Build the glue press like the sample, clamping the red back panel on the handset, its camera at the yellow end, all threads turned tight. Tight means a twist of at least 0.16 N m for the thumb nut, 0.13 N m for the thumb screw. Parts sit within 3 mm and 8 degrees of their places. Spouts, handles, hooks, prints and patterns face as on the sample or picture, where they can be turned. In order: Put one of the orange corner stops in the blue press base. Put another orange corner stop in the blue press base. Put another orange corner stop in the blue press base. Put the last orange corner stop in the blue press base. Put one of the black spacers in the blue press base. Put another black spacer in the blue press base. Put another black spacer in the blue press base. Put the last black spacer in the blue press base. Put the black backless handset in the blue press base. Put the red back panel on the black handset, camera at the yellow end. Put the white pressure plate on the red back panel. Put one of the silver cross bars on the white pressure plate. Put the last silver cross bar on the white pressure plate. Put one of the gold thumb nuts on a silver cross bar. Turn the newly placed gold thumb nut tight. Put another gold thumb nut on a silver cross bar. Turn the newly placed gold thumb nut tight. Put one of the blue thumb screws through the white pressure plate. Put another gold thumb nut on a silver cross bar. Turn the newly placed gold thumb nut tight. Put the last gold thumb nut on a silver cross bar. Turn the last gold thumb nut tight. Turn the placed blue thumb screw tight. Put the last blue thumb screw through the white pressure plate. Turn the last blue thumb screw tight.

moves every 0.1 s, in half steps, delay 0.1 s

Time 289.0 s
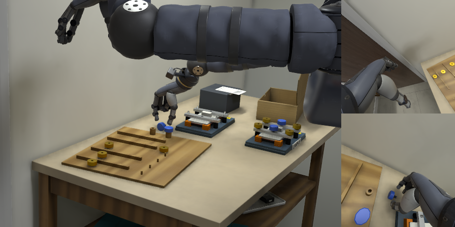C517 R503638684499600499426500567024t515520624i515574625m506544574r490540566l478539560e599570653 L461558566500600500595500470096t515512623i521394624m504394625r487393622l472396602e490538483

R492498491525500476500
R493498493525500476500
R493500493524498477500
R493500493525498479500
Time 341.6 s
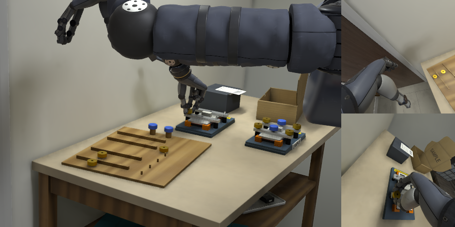C517 R523633698500600500570500572014t510530624i526557625m507562625r490543556l478541551e579572647 L460559567500600500595500470096t515512623i521394624m504394625r487393622l472396602e490538483

Rt516534485i494482492m498482491
hold
hold
Rt517535484i498482492
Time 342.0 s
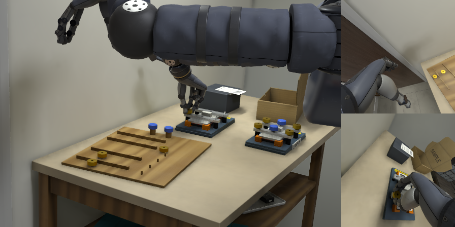C517 R523633698500600500569500572015t510530624i522558625m507562625r490543556l478541551e579572647 L460559567500600500595500470096t515512623i521394624m504394625r487393622l472396602e490538483

hold
Rt514527490i498487495m499486493
Rt503509498i497495498m499495498
Rt498499500i496502500m500501500
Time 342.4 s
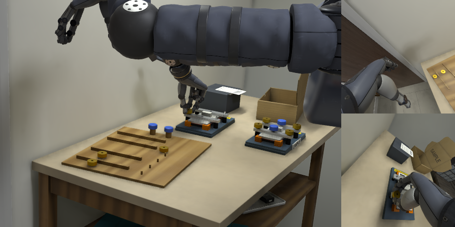C517 R523633698500600500569500572015t512530624i525558625m507562625r490543556l478541551e579572647 L461559566500600500595500470096t515512623i521394624m504394625r487393622l472396602e490538483

Rt498498500i497503500m500502500
Rt500497500i498504500m500503500
Rt500497500i499503500m500504500
Rt503493500i500510500m500507500r500498504l500500503
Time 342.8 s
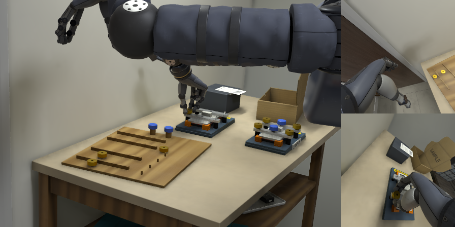C517 R524633698500600500570500572023t510526624i522562625m506565625r490543556l478541551e579572647 L461558566500600500595500470096t515512623i521394624m504394625r487393622l472396602e490538483

Rt503496500i501509500r500499504l500499503
Rt503498500i501506500r500498507l501498506
Rt502501500i501501500l500499504
Rt502501500r500500503l500500503
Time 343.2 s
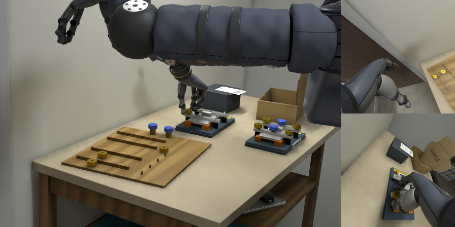C517 R523633698500600500570500572034t513522624i523571625m506571625r490541562l479540556e579572647 L461559567500600500595500470096t515512623i521394624m504394625r487393622l472396602e490538483

Rr500500502l500500502
R499494498r500500502
R498470494
R498444482500498500500r500500501l500500501
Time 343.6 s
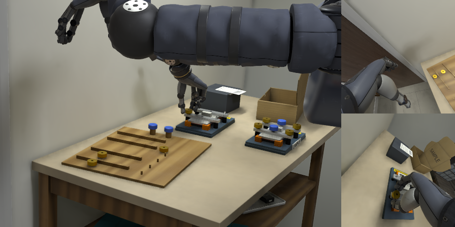C517 R523630697500600500570500572034t515523624i523571625m506571625r490540565l478540558e579572648 L460559567500600500595500470096t515512623i521394624m504394625r487393622l472396602e490538483

R489446450500490500500
R480462418500482500500
R475478399500478500500l501499501
R473490396499476498500
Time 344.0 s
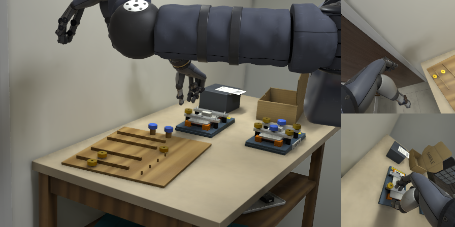C517 R519621682500600501561500579034t515523624i523571625m506571625r490541566l478539559e584572649 L461558566500600500595500470096t515512623i521394624m504394625r487393622l472396602e490538483

R472498394499476498500e493514490
R470500393500476500500e486504493
R469500394498476501500e477490498
R472502394497476499500e469480501
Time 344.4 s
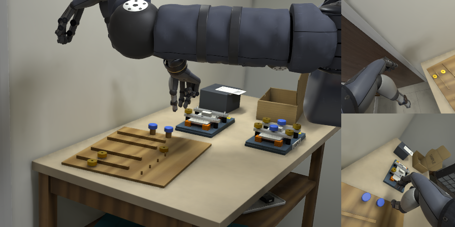C517 R513621659500600501546499589034t515523624i523571625m506571625r490540566l479539560e581573647 L461559566500600500595500470096t515512623i521394624m504394625r487393622l472396602e490538483

R473508396499476498500e463482495
R471516397500476500500e460494486
R474530405498478501500e463512476
R479544420497480499500e471524471
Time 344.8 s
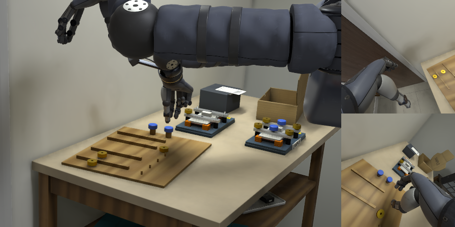C517 R507625637500600501529499596034t515523624i523571625m506571625r490540566l479539560e573572644 L461559566500600500595500470096t515512623i521394624m504394625r487393622l472396602e491538483

R487546451499484498500e485522477
R495540477500490500500e496516486
R499528491498494501500
R498518494
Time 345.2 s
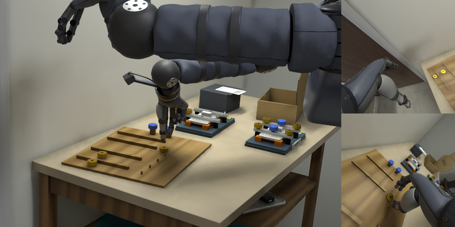C517 R505633629500600500521500598034t515523624i523571625m506571625r490540566l479539560e571576641 L461559566500600500595500470096t515512623i521394624m504394625r487393622l472396602e490538483

hold
hold
R500500500
hold
hold
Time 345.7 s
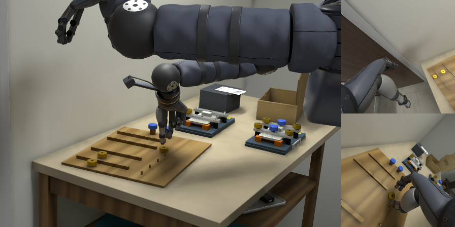C517 R505634629500600500521500598034t515523624i523571625m506571625r490540566l479539560e571577640 L461559566500600500595500470096t515512623i521394624m504394625r487393622l472396602e490538483

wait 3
R500500500
hold
hold
R500508500
R498516501
R498522501
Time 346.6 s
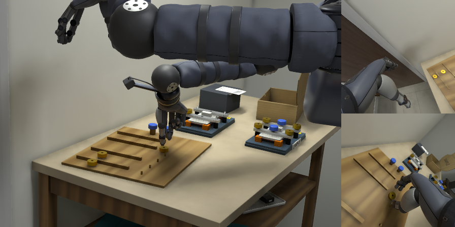C517 R505636629500600500521500598034t515523624i523571625m506571625r490540566l479539560e571577640 L461558566500600500595500470096t515512623i521394624m504394625r487393622l472396602e490538483

R500522500
R500520500
R500518500
R500514500
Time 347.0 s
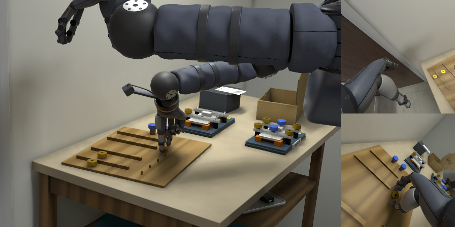C517 R505641629500600500521500598034t515523624i523571625m506571625r490540566l479539560e571579639 L461558566500600500595500470096t515512623i521394624m504394625r487393622l472396602e490538483

R500510500
hold
hold
hold
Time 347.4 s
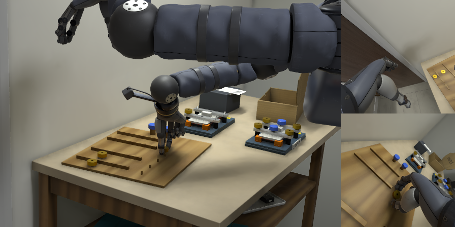C517 R505642629500600500521500598034t515523624i523571625m506571625r490540566l479539560e571579638 L461558566500600500595500470096t515512623i521394624m504394625r487393622l472396602e490538483

Rt500504500i500495500m500495500
hold
Rt500504500i500495500m500495500
Rt500504500i500495500m500495500
Ri500495500m500495500
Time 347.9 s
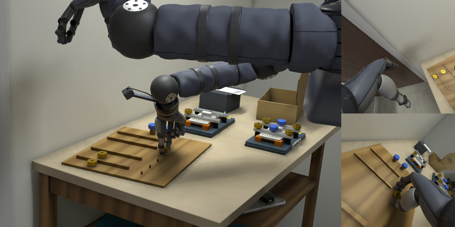C517 R505642629500600500521500598023t515527624i523565626m506565625r490540566l479539560e571579638 L461558566500600500595500470096t515512623i521394624m504394625r487393622l472396602e490538483

Rt500503500i500494500m500495500
Rt500499500i500494500m500501500
Rt500501500i500498500m500499500
Rt500506499i500499499m500497499l500500499
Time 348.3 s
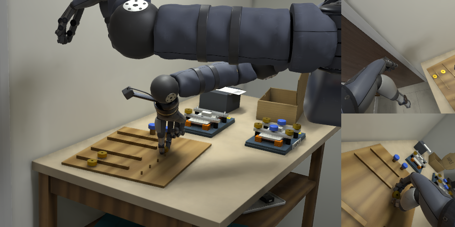C517 R505642629500600500521500598020t515526625i524560626m506564626r490540566l479539560e571579638 L461558566500600500595500470096t515512623i521394624m504394625r487393622l472396602e490538483

Rt501511497i499498498m500495498r500500497l500500497
Rt501509498
Ri499497499r500500497l501500497
Ri500496499r500500497l501501497
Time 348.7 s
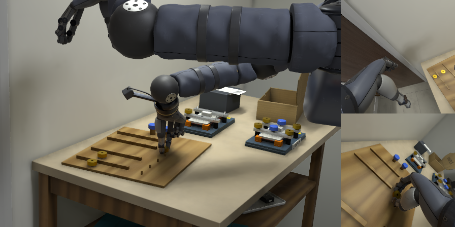C517 R505642629500600500521500598018t516529624i523561625m507563625r491540563l479539557e571579638 L461559566500600500595500470096t515512623i521394624m504394625r487393622l472396602e490538483

hold
Rr500500497l500500498
R503484501500496500500r499500497l500500498
R505454504500490500500
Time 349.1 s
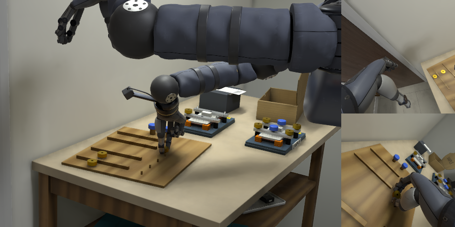C517 R505641629500600500519500598018t516529624i524560625m507563625r490540559l479539554e571579639 L460559566500600500595500470096t515512623i521394624m504394625r487393622l472396602e490538483

R514432517500482500500
R528424539500474500500t500508498i499497499r500501499l500501499e545448554
R544434560500470500500m499495498r500501499e569440562
R556454575500468500500t500509498i499496499l500501499e592440560
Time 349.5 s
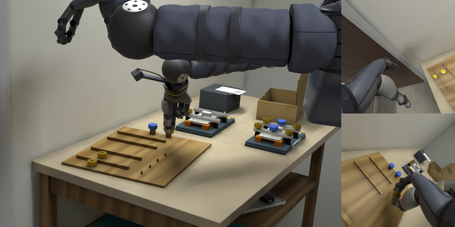C517 R510626637500600500502500600018t516529624i524560625m506563625r490541558l479540552e581569649 L460559566500600500595500470096t515512623i521394624m504394625r487393622l472396602e490538483

R561474582500468500500t500511497m500494498r500501499l500501499e605442551
R563488585500468500500r500501499e607440540
R561494587500468500500r500501499l500501499e608436530
R563498585500466500500t500509498r500501499
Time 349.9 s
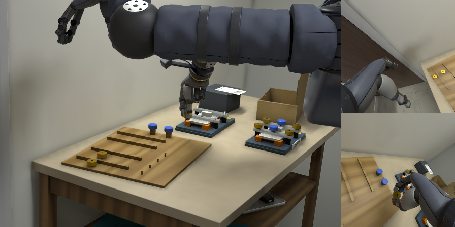C517 R524623656500600500477500597017t515529624i524560625m507563625r490542557l478542551e604556658 L461558567500600500595500470096t515512623i521394624m504394625r487393622l472396602e490538483

R563500585500466500500t500510498
R564502587500468500500t500510497
R562506584500470500500t500511497
R557512580500470500500
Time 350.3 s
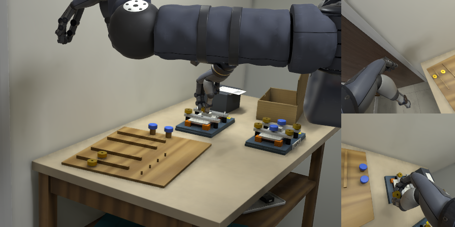C517 R538623674500600500454500589017t515529624i524560625m507563626r490542556l478542551e623542659 L461558566500600500595500470096t515512623i521394624m504394625r487393622l472396602e490538483

R544518564500474500500
R529524541500482500500
R516524521501490502500
R508516512501494502500
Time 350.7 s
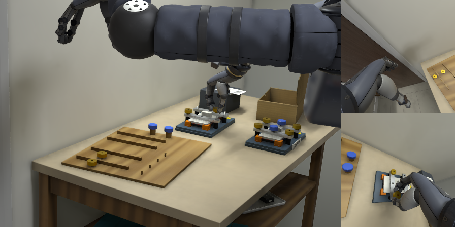C517 R545628684500600500442500581016t515530624i524559625m507563626r490542556l478542551e628537658 L461558567500600500595500470096t515512623i521394624m504394625r487393622l472396602e490538483

R504508507t500506499i500498500m499494498
hold
Rt500507498
Rm500495498
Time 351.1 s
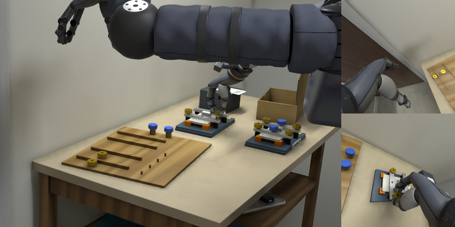C517 R545629685500600501441500581017t515529624i524559625m506563626r490542556l478542551e628537658 L461558566500600500595500470096t515512623i521394624m504394625r487393622l472396602e490538483

hold
R500500500
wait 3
R499500498
R496500498504500502500
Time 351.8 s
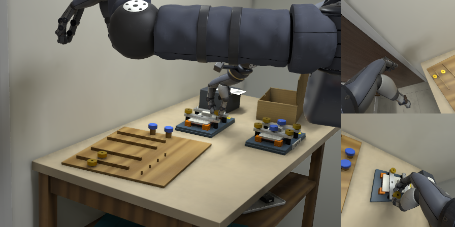C517 R545629686500600501441500581017t515529624i524559626m506563626r490542556l478542551e628537658 L461558566500600500595500470096t515512623i521394624m504394625r487393622l472396602e490538483

R493502497
R496504498
R500506500
R502508499
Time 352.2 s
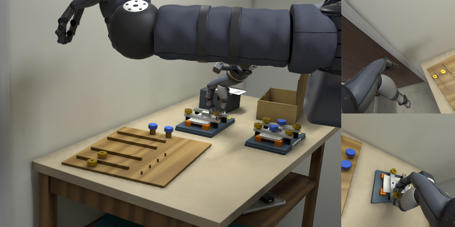C517 R545630685499600502441498581017t515529624i524559626m506563626r490542556l478542551e627538658 L461558566500600500595500470096t515512623i521394624m504394625r487393622l472396602e490538483

R500510500
R500510500
R500508500
hold
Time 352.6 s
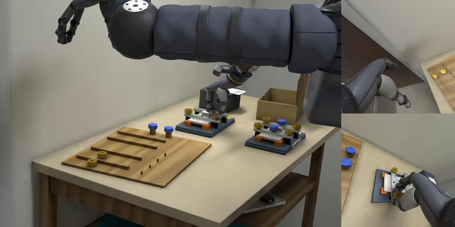C517 R545632685499600502441498581017t515529624i524559626m506563625r490542556l478542551e627539658 L461558566500600500595500470096t515512623i521394624m504394625r487393622l472396602e490538483

Rt500508498i499498499
Rt500509498m500494498
Rt500510497i499497498m500493497
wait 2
Rt500505499i500498500m500497499
Rt500500501i500500501m500500501
Rt500498500i500501500m500501500
Rt500497500i500503500m500503500
Rt500496500i500504500m500504500
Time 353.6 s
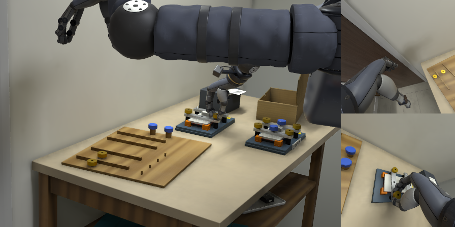C517 R545632685499600502441498581019t515528624i524560625m506564626r490542556l478542551e626539658 L461558566500600500595500470096t515512623i521394624m504394625r487393622l472396602e490538483

Rt500493500i500511500m500508500r500499502l500499501
Ri500511500m500507500r500497503l500500503
Rr500498506l500499503
Rr500499504l501498506
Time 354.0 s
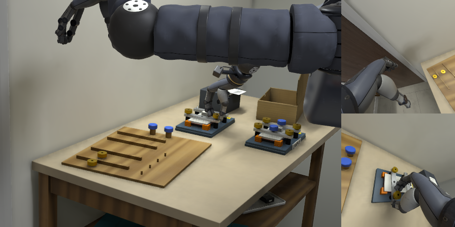C517 R545633685499600502441498581035t515521624i524571625m506572626r490540559l478541553e626539658 L461558566500600500595500470096t515512623i521394624m504394625r487393622l472396602e490538483

Rr500500503
R503498505505500504500i500501500r500500502l500500503
R510494512514500510500r500500502l500500502
R515490519519500514500r500500502
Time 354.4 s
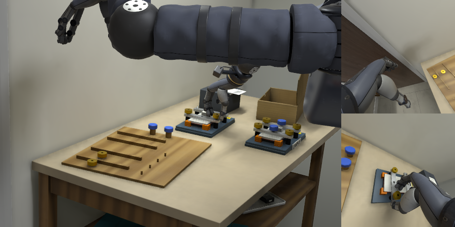C517 R545632686497600505441494580038t515520624i524573625m506573626r490540563l478540558e627538658 L460559566500600500595500470096t515512623i521394624m504394625r487393622l472396602e490538483

R516490521519498514500r500500502
R508492516514498510500r500500502
R493496507506500506500
R487500499
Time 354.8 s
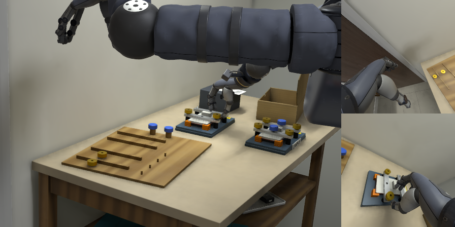C517 R547630691488598517441480578038t515520624i524573625m506573626r490540565l478539559e629537658 L461558566500600500595500470096t515512623i521394624m504394625r487393622l472396602e490538483

R490500492
R487500484
R478500481t503502500
R468500488t504503500
